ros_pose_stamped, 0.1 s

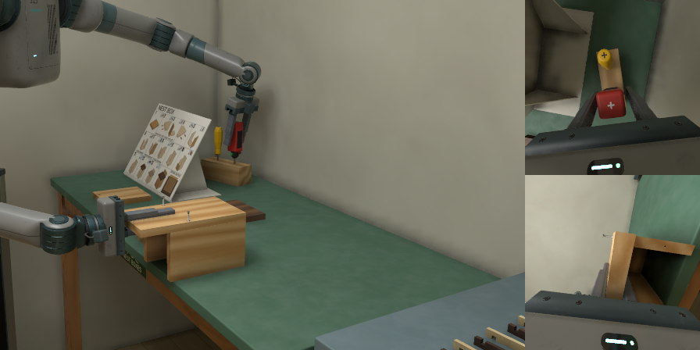R 482 -164 129, 79 62 0, 0 0 -100, 18. L 531 671 156, -21 14 -97, 57 82 0, 64. Base. Camera 812 -1563 599, -8 97 -25, 100 9 3
right_pose: {position: {x: 0.4824, y: -0.1637, z: 0.1291}, orientation: {x: -0.635, y: 0.310, z: -0.310, w: 0.636}}
right_gripper: {position: 0.0178}
left_pose: {position: {x: 0.5311, y: 0.6713, z: 0.1565}, orientation: {x: -0.294, y: -0.947, z: -0.037, w: 0.125}}
left_gripper: {position: 0.0643}
base: {forward: 0.0000, left: 0.0000, turn_left: 0.000}

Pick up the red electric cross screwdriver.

right_pose: {position: {x: 0.4822, y: -0.1637, z: 0.1303}, orientation: {x: -0.629, y: 0.307, z: -0.313, w: 0.642}}
right_gripper: {position: 0.0000}
left_pose: {position: {x: 0.5306, y: 0.6713, z: 0.1562}, orientation: {x: -0.294, y: -0.947, z: -0.038, w: 0.124}}
base: {forward: 0.0000, left: -0.0002, turn_left: 0.000}
